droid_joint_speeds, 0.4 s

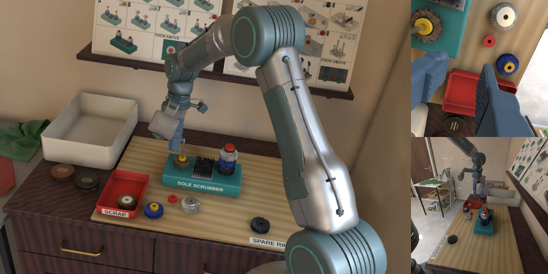R joints -29 39 88 3 56 -56, 548 305 201, -7 1 -100, -99 10 7, 35. Torso joints 330. Camera -409 270 855, 84 -5 -54, 1 -99 11

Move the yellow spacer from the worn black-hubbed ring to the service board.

[0.20, 0.30, -0.56, 0.01, 0.33, -0.18, 0.61, 0.000]
